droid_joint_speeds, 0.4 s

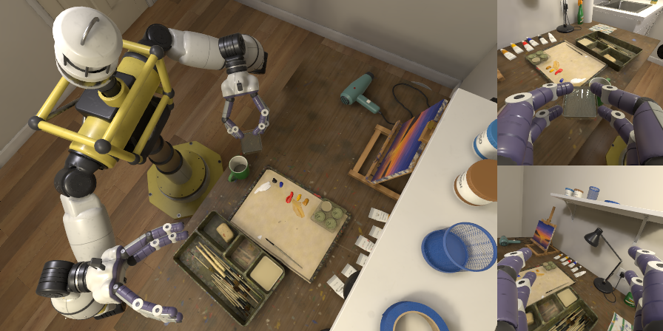R joints 35 47 30 137 76 -83 88, 600 -485 1204, 90 42 -7, 42 -86 28, 202, tips 29 -117 235, 29 116 235, -29 116 235, -29 -116 235. L joints 51 27 -20 137 -109 95 -74, 574 83 970, 42 -71 -56, -87 -50 -1, 33, tips 29 33 231, 29 -26 229, -29 -52 234, -29 53 234. Torso joints 415. Camera 891 -404 2075, -22 29 -93, 93 36 -11

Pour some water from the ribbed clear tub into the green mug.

[0.00, 0.00, 0.00, 0.00, 0.00, 0.00, 0.00, 0.00, 0.000, 0.000, 0.000, 0.000, 0.000, 0.000, 0.000, 0.000, 0.000, 0.000, 0.000, 0.000, 0.05, -0.06, -0.07, 0.01, -0.06, 0.05, 0.04, 0.83, 0.000, 0.005, 0.002, 0.000, -0.007, 0.001, 0.000, -0.007, 0.003, 0.000, 0.007, 0.002, 0.000]
